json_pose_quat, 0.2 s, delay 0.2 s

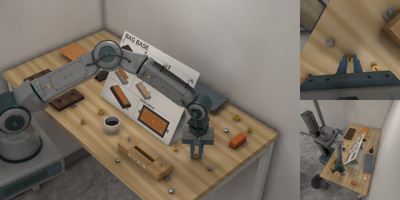R 577 -374 18, 0 -1 -100, -78 63 0, 16. Base. Camera -254 -1243 1202, 46 64 -62, 81 -58 0
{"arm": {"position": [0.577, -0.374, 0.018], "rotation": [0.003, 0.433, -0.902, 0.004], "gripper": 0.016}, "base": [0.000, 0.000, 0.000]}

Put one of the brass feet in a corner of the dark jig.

{"arm": {"position": [0.560, -0.357, 0.059], "rotation": [0.002, 0.448, -0.894, 0.004], "gripper": 0.000}}
